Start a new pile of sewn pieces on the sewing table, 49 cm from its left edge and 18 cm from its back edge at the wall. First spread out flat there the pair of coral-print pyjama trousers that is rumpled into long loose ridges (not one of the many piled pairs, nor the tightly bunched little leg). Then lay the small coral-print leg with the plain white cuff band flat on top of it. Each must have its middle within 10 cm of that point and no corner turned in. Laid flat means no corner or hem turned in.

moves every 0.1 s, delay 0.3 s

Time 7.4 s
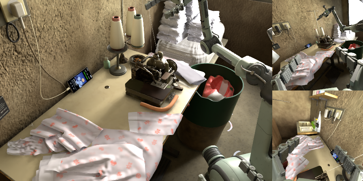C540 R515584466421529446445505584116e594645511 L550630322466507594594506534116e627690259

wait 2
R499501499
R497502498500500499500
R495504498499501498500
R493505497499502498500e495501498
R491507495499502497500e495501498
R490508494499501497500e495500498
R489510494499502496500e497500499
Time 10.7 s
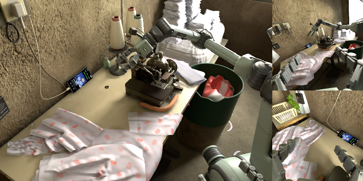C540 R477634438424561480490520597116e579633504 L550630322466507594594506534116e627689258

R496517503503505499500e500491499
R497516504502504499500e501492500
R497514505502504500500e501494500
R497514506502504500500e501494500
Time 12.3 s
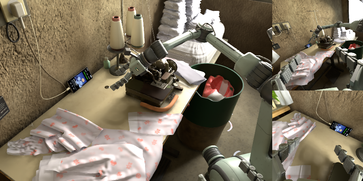C540 R473654444423564500510511599116e579624503 L550630322466507594594506534116e627689258

R492508497500504498460
R485516495500506496460
R479522494501509494500
R472528492501512492460e464487468
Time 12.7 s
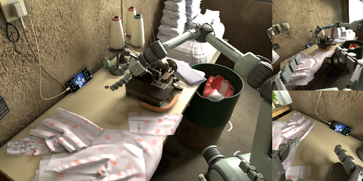C540 R471656443424565503513511599116e577623502 L550630322466507594594506534116e627689258

R468532490501514491460e460488460
R468533490501514491460e460495456
R469533490501514492460e463501454
R473528492501512493461
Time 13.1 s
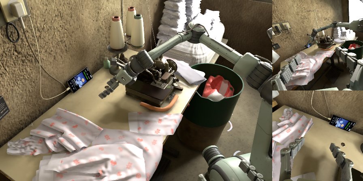C540 R459667440434574515531508595077e562619488 L550630322466507594594506534116e627689258

R478523493501510494500
R484516495500507496500
R489511496500505497500
hold
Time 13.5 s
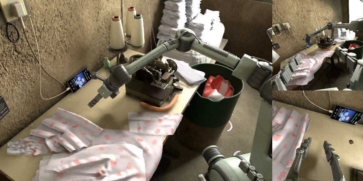C540 R447680437448581528549501587032e548620469 L550630322466507594594506534116e627689258

hold
R500499501
hold
R499501500
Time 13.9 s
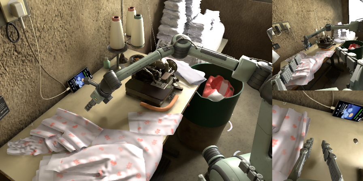C540 R445683436452582530552500585031e545622464 L550630322466507594594506534116e627689258

R499502500
R498504499
R497505499500499501500
R497505499
R498505500500500500500
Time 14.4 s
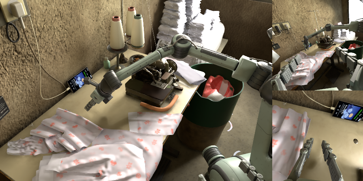C540 R444683436451582530552500585031e544622463 L550630322466507594594506534116e627689258

R498505499
R498505499
R497505499
R497505499
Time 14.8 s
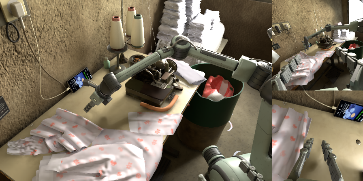C540 R443686435451582530552500585031e544623463 L550630322466507594594506534116e627689258

R497505499
R498505499
R498505499
R498505500
